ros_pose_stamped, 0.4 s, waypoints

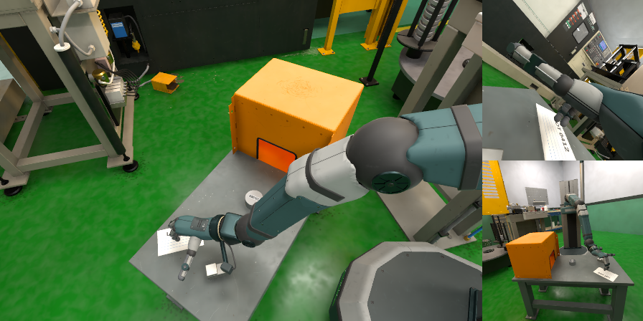R 733 221 30, 50 16 -85, 82 24 52, 14, tips 123 19 41, 20 47 121, 4 48 120. Camera 402 385 722, 36 -54 -76, -85 -52 -4
pose: {position: {x: 0.7332, y: 0.2211, z: 0.0302}, orientation: {x: 0.574, y: 0.772, z: 0.220, w: 0.160}}
gripper: {position: 0.0140}
thumb: {thumb_x: 0.1234, thumb_y: 0.0188, thumb_z: 0.0411}
index: {index_x: 0.0204, index_y: 0.0473, index_z: 0.1210}
middle: {middle_x: 0.0044, middle_y: 0.0483, middle_z: 0.1200}

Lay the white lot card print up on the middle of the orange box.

pose: {position: {x: 0.7319, y: 0.2214, z: 0.0084}, orientation: {x: 0.576, y: 0.771, z: 0.220, w: 0.161}}
thumb: {thumb_x: 0.1236, thumb_y: 0.0189, thumb_z: 0.0408}
index: {index_x: 0.0210, index_y: 0.0476, index_z: 0.1211}
middle: {middle_x: 0.0044, middle_y: 0.0490, middle_z: 0.1197}
